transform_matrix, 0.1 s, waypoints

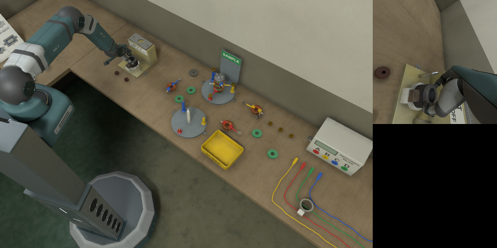R 707 0 67, 20 -36 -91, 87 49 0, 28, tips 15 16 124, 15 75 125, 6 44 70. Base. Camera -320 -703 1279, 49 19 -85, 29 -95 -5
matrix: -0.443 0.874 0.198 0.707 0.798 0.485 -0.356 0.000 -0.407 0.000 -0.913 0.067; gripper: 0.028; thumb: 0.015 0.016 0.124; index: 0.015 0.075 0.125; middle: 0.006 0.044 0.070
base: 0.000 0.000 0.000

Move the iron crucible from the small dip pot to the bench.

matrix: -0.444 0.874 0.197 0.707 0.799 0.486 -0.354 -0.001 -0.406 0.000 -0.914 0.067; gripper: 0.014; thumb: 0.016 0.036 0.121; index: 0.017 0.056 0.121; middle: 0.006 0.044 0.067
base: 0.000 0.000 -0.001
